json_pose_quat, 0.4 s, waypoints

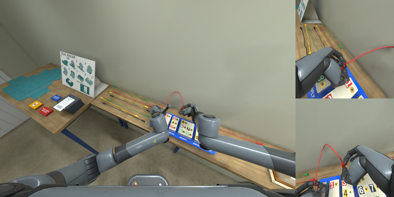R 480 -209 127, 47 54 -69, 64 -75 -15, 0, tips 17 34 108, 25 55 109, 6 45 63, -14 43 56. L 519 -101 66, 42 -60 -69, -70 -69 17, 0, tips 19 -34 106, 24 -49 104, 6 -45 63, -13 -42 57. Base. Head 0 48. Camera 124 -1 626, 67 0 -74, 0 -100 0
{"right": {"position": [0.480, -0.209, 0.127], "rotation": [0.199, -0.872, -0.292, -0.339], "gripper": 0.000, "thumb": [0.017, 0.034, 0.108], "index": [0.025, 0.055, 0.109], "middle": [0.006, 0.045, 0.063], "ring": [-0.014, 0.043, 0.056]}, "left": {"position": [0.519, -0.101, 0.066], "rotation": [0.224, 0.860, -0.324, 0.326], "gripper": 0.000, "thumb": [0.019, -0.034, 0.106], "index": [0.024, -0.049, 0.104], "middle": [0.006, -0.045, 0.063], "ring": [-0.013, -0.042, 0.057]}, "base": [0.000, 0.000, 0.000], "head": [-0.001, 0.836]}

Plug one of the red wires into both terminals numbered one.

{"right": {"position": [0.483, -0.208, 0.125], "rotation": [0.199, -0.873, -0.291, -0.337], "thumb": [0.020, 0.048, 0.101], "index": [0.024, 0.043, 0.101], "ring": [-0.013, 0.043, 0.056]}, "left": {"position": [0.521, -0.097, 0.058], "rotation": [0.221, 0.864, -0.322, 0.318], "thumb": [0.018, -0.039, 0.106], "index": [0.024, -0.052, 0.107], "middle": [0.006, -0.044, 0.068], "ring": [-0.013, -0.041, 0.061]}}
